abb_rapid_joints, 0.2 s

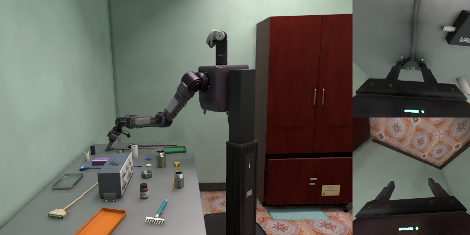R joints 8 0 21 115 -14 -93 0, 532 -361 175, 48 -14 -87, 16 98 -7, 92. L joints 33 17 7 50 19 -61 23, 636 528 18, 28 40 -87, -82 58 0, 54. Torso joints 775. Base. Camera -1086 1224 566, 78 -59 -19, -61 -79 -3
T_ROB_R: MoveAbsJ [8.5,-0.3,20.9,114.7,-14.0,-92.7,0.3], vmax, fine, tool0;
T_ROB_R: g_MoveTo 92.0;
T_ROB_L: MoveAbsJ [32.8,17.2,7.4,50.0,18.5,-61.0,22.9], vmax, fine, tool0;
T_ROB_L: g_MoveTo 53.8;
Set_torso [774.9];
Set_base [0.0,0.0,0.0];

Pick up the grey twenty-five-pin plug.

T_ROB_L: MoveAbsJ [32.7,17.3,7.3,51.1,18.8,-62.0,22.6], vmax, fine, tool0;
T_ROB_L: g_MoveTo 43.8;
